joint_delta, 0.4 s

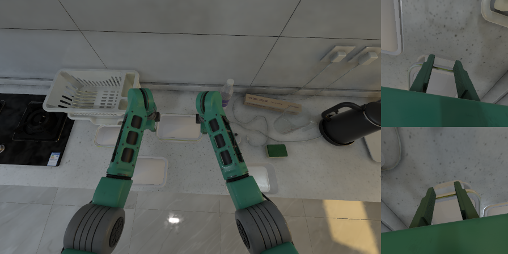R joints -20 11 41 40 141 114 72, 527 -54 930, 0 -2 -100, -100 0 0, 41. L joints -5 -2 57 36 142 112 59, 527 196 933, 0 2 -100, 100 1 0, 42. Torso joints 600. Base. Camera 256 3 1637, 36 2 -93, 5 -100 0

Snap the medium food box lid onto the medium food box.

R497522443488548427541501 L498524437491547433535499 B500500500
